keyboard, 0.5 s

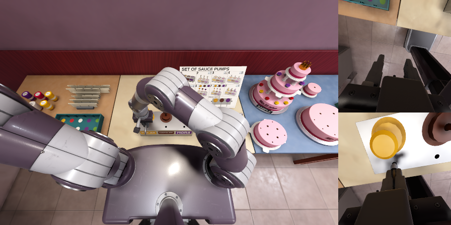R -129 715 305, 1 100 -1, 100 -1 1, 8. L -413 561 134, 1 100 0, 100 -1 1, 45. Base. Head 0 62. Camera 881, 0 88 47, 100 0 0

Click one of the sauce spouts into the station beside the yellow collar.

R> f9 x8
